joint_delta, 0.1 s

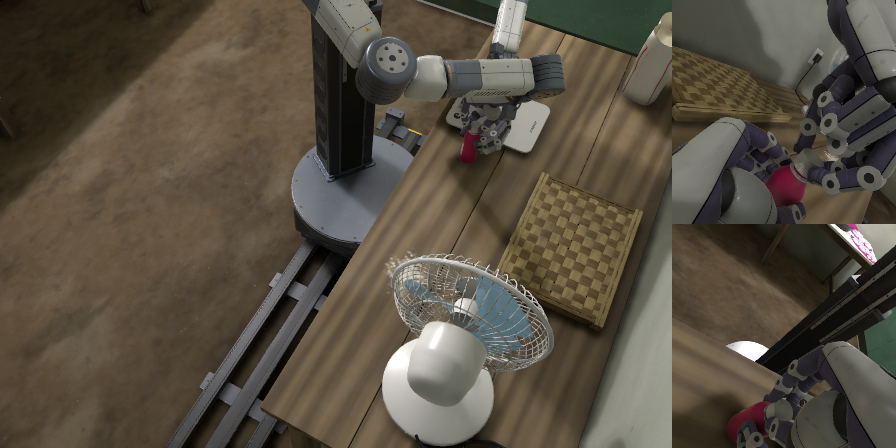R joints 70 -7 -94 67 -81 106 49, 395 73 117, 0 0 -100, -88 -48 0, 13, tips 16 33 124, 24 59 125, 4 62 125, -9 41 58, -21 40 52. L joints -15 38 -35 108 28 8 70, 394 75 73, 22 -94 -26, -97 -21 -8, 29, tips 15 -24 124, 22 -68 125, 4 -69 125, -12 -69 121, -28 -66 109. Torso joints 782. Base. Camera 1139 -620 1199, -50 23 -84, 43 90 0

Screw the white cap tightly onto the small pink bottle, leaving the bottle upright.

R484545535526529440645487t503537482i497483493m502482491r499501499l500500500 L501500499496501499501485t499479494i499512497m500506498r500502500l500500500 B500500500
